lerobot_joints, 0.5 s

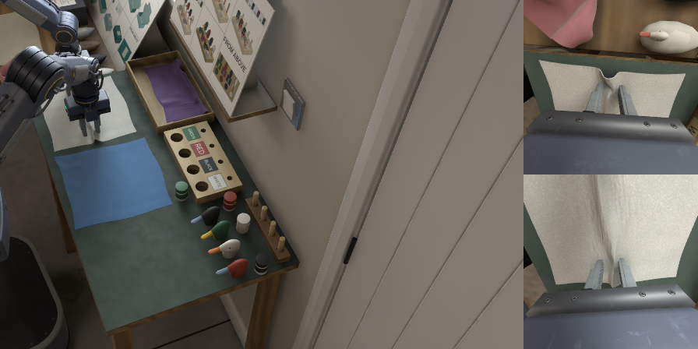R joints -27 53 6 90 -28 52 -33, 454 36 13, 0 0 -100, 99 -10 0, 26. L joints 1 37 3 101 -31 47 -72, 472 207 13, 0 0 -100, 99 -11 0, 26. Torso joints 446. Base. Camera 93 -1202 1362, 40 50 -76, 85 -52 11
{"right_j1.pos": -27.2, "right_j2.pos": 52.8, "right_j3.pos": 5.6, "right_j4.pos": 89.9, "right_j5.pos": -27.8, "right_j6.pos": 51.5, "right_j7.pos": -33.1, "right_grip.pos": 23, "left_j1.pos": 0.9, "left_j2.pos": 36.6, "left_j3.pos": 3.0, "left_j4.pos": 101.3, "left_j5.pos": -30.7, "left_j6.pos": 46.8, "left_j7.pos": -72.5, "left_grip.pos": 23, "t1.pos": 445.6, "forward.pos": 0.0, "left.pos": 0.0, "turn_left.pos": 0.0}

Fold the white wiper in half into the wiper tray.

{"right_j1.pos": -27.1, "right_j2.pos": 53.2, "right_j3.pos": 5.5, "right_j4.pos": 89.9, "right_j5.pos": -27.9, "right_j6.pos": 51.2, "right_j7.pos": -33.1, "right_grip.pos": 17, "left_j1.pos": 1.0, "left_j2.pos": 37.0, "left_j3.pos": 2.8, "left_j4.pos": 101.4, "left_j5.pos": -30.9, "left_j6.pos": 46.4, "left_j7.pos": -72.4, "left_grip.pos": 17, "t1.pos": 445.0, "forward.pos": 0.0, "left.pos": 0.1, "turn_left.pos": 0.0}
